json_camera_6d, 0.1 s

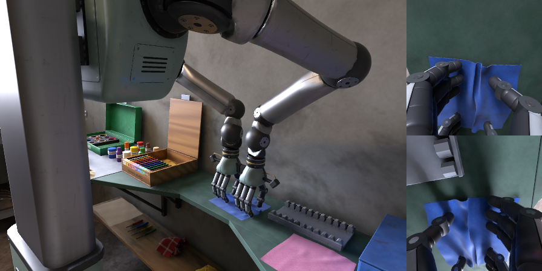R 163 239 870, -4 97 23, -77 12 -62, 48, tips 0 -41 145, 23 29 147, 0 25 147, -23 25 147. L 93 216 959, -3 97 23, 78 -12 62, 38, tips 0 32 144, 23 -27 146, 0 -24 146, -23 -29 147. Base. Camera 454, 2 -97 -24
{"right": {"position": [0.163, 0.239, 0.870], "rotation": [0.634, 0.204, -0.746, -0.772, 0.122, -0.624], "gripper": 0.048, "thumb": [0.000, -0.041, 0.145], "index": [0.023, 0.029, 0.147], "middle": [0.000, 0.025, 0.147], "ring": [-0.023, 0.025, 0.147]}, "left": {"position": [0.093, 0.216, 0.959], "rotation": [-0.629, -0.199, 0.752, 0.777, -0.120, 0.618], "gripper": 0.038, "thumb": [0.000, 0.032, 0.144], "index": [0.023, -0.027, 0.146], "middle": [0.000, -0.024, 0.146], "ring": [-0.023, -0.029, 0.147]}, "base": [0.000, 0.000, 0.000]}

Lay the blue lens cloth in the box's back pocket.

{"right": {"position": [0.163, 0.242, 0.871], "rotation": [0.636, 0.205, -0.744, -0.771, 0.116, -0.627], "gripper": 0.032, "thumb": [0.000, -0.024, 0.142], "index": [0.023, 0.021, 0.145], "middle": [0.000, 0.019, 0.145], "ring": [-0.023, 0.019, 0.145]}, "left": {"position": [0.093, 0.219, 0.960], "rotation": [-0.628, -0.199, 0.752, 0.777, -0.121, 0.617], "gripper": 0.002, "thumb": [0.000, 0.006, 0.136], "index": [0.023, -0.015, 0.143], "middle": [0.000, -0.013, 0.143], "ring": [-0.023, -0.014, 0.144]}, "base": [0.000, 0.000, 0.000]}
